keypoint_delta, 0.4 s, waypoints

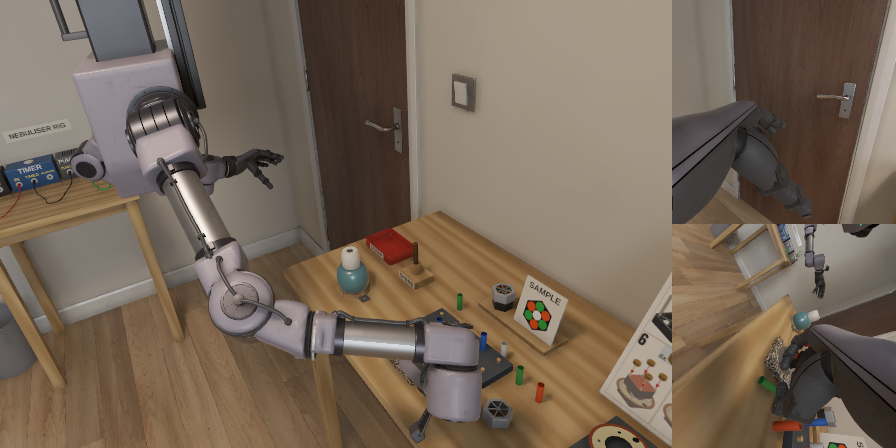R 99 714 623, 30 86 40, -55 -19 82, 8, tips 16 30 109, 22 63 109, 5 44 74, -11 40 67, -27 38 59. L -258 594 1394, 76 65 9, -22 38 -90, 96, tips 15 12 123, 26 -105 124, 5 -106 125, -16 -106 122, -40 -102 103. Base. Camera 753, -5 50 87, 99 10 0

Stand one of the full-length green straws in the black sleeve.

R502537508504499498511501491t500500500i500500500m500500500r500500499l500500500 L500500500 B500500500
